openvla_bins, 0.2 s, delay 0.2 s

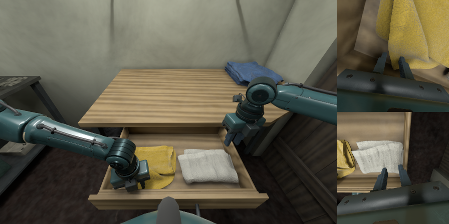R 231 108 460, -5 79 62, 98 -8 18, 29. L -114 271 460, 4 78 62, 96 -19 19, 33. Base. Head 0 38. Camera 1181, 0 -79 -62

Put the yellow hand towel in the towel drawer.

128 128 128 128 128 128 67 128 129 129 128 128 128 76 128 128 128 128 128
